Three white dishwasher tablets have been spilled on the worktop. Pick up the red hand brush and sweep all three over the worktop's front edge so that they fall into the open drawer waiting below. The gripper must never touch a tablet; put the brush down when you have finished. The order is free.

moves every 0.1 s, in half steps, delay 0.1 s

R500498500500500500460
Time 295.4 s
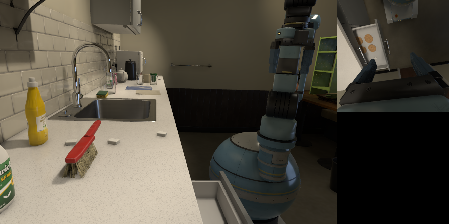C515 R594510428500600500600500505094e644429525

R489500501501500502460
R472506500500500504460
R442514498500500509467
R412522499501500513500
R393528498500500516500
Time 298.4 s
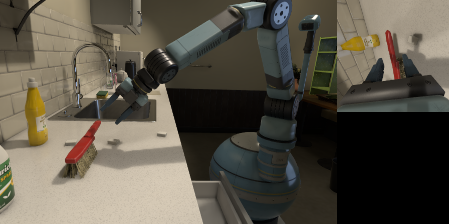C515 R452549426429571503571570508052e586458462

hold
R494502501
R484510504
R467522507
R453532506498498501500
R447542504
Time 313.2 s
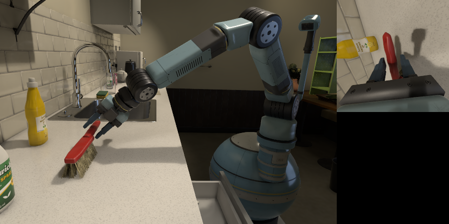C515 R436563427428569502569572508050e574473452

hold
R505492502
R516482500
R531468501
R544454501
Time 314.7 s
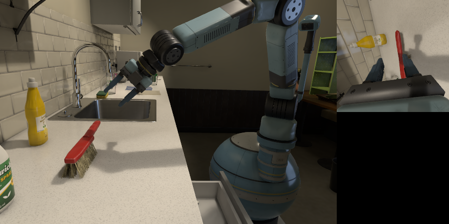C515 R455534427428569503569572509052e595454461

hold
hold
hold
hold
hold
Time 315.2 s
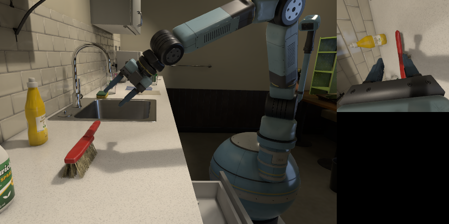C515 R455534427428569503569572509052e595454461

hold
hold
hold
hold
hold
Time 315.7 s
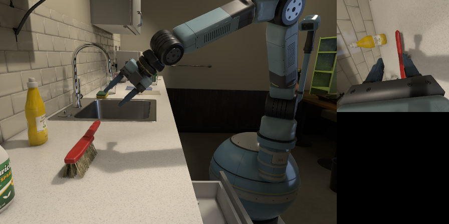C515 R455534427428569503569572509052e595454461

hold
hold
hold
hold
hold
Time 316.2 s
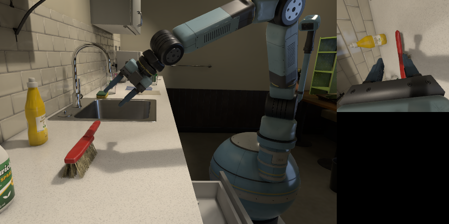C515 R455534427428569503569572509052e595454461

done
